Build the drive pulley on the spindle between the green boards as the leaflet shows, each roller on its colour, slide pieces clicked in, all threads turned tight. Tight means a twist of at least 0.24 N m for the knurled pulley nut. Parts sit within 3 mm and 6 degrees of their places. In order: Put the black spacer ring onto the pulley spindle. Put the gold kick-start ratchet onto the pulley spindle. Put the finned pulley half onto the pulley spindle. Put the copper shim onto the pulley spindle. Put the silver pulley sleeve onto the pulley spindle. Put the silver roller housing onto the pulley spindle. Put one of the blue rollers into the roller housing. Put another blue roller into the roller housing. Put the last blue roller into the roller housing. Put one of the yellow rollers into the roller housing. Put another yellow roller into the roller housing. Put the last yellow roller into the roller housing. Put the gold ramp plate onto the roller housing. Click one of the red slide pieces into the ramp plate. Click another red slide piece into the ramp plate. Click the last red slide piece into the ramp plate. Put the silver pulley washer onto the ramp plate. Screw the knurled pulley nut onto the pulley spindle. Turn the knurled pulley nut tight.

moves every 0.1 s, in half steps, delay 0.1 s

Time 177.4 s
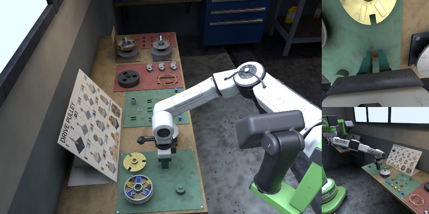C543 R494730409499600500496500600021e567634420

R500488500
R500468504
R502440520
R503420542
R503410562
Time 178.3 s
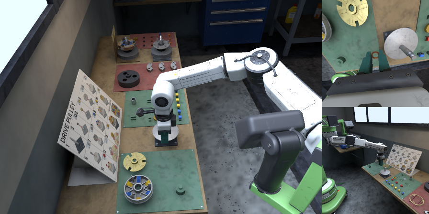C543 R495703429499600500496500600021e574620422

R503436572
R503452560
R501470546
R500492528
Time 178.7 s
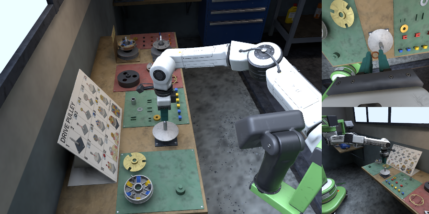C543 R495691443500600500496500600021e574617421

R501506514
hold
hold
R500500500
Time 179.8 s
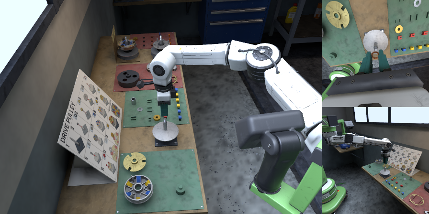C543 R495693446500600500496500600021e573619421

R500534500
R502534500
R502532500
R502528500
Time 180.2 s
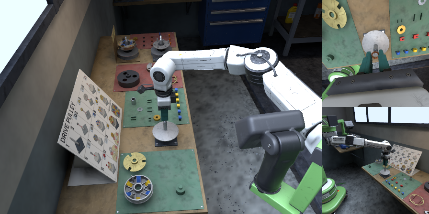C543 R495700446500600500496500600021e572623422

R500526500
R500528500
R500532500
R500536500
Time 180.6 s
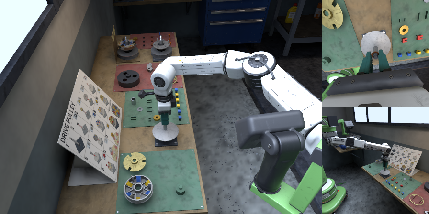C543 R495706446500600500496500600021e572626422

R500546498
R500548500
R500538500
R500524500
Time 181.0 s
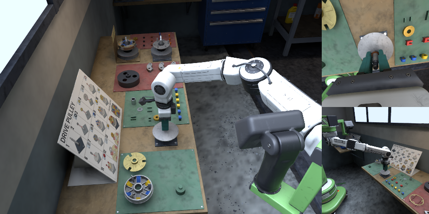C543 R495715446500600500496500600021e571632422

R500510500
hold
hold
R500498498500500500510
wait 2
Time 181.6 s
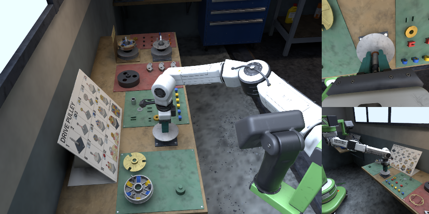C543 R495717446500600500496500600021e570633421

hold
hold
hold
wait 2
R502484500
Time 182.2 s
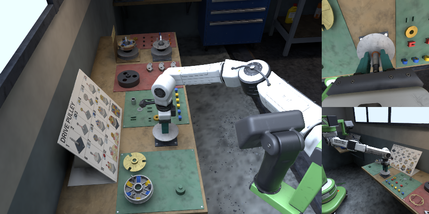C543 R495717446500600500496500600031e570633421

R502466500
R500438500
R498420500
R500418500
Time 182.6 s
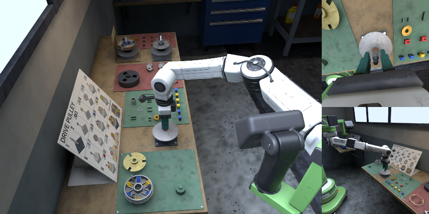C543 R495705446499600500496500600031e572626422

R502432500
R500452500
R500470500
R500486500
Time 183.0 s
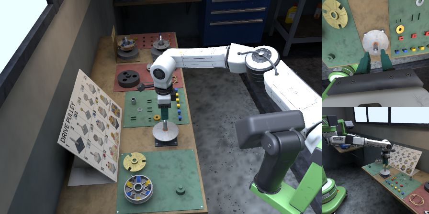C543 R495694446500600500496500600031e573620422

hold
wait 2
B501499500
B504497500
B508493500
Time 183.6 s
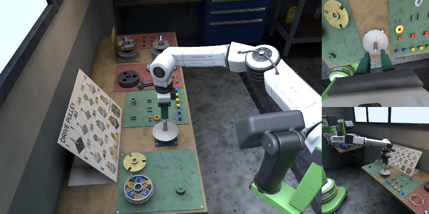C543 R495694446500600500496500600031e573620423

B512489500
B517485500
B521482500
B524479500
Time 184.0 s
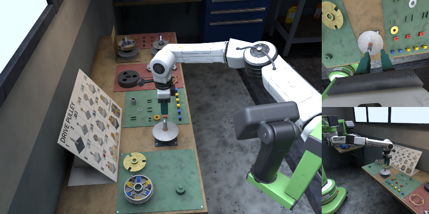C543 R495694455500600500496500600031e572620432

B528476500
B531473501
B533471501
B535469500
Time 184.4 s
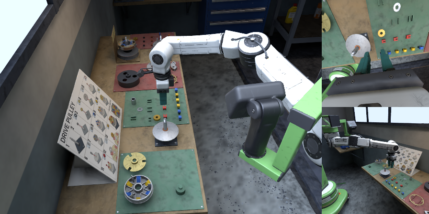C543 R494694471500600500496500600031e571620449

B536468500
B537468500
B537467500
B537467500
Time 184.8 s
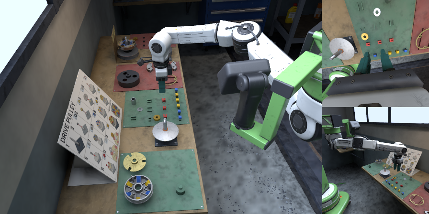C543 R493694492500600500496500600031e571620471

B537468500
B535470500
B533472500
B530473500
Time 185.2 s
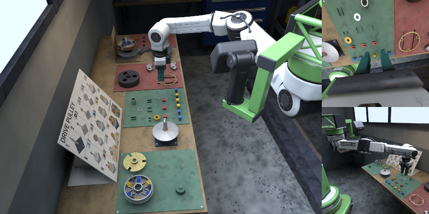C543 R492694511500600500496500600031e570620486

B527476501
B524479500
B521482500
B517485500
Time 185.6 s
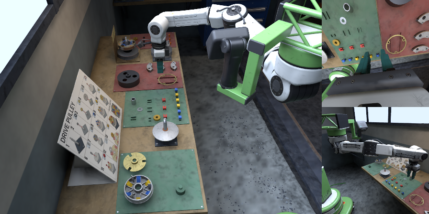C543 R491694527500600500496500600031e569620502

B512489500
B508493500
hold
hold
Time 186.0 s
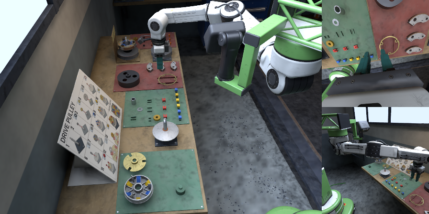C543 R491694534500600500496500600031e569620510

hold
hold
hold
hold
